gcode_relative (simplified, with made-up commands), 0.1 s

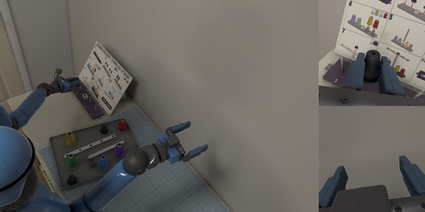R 613 -309 519, 98 -17 9, -17 -99 0, 94. L 559 516 128, 90 28 -34, 30 -95 0, 27. Base. Camera 111 -554 1198, 52 45 -73, 77 -62 17

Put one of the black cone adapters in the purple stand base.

T2 G91 G1 X5.0 Y2.0 Z-1.7 A0.6 B-2.4 C0.5 S17.2
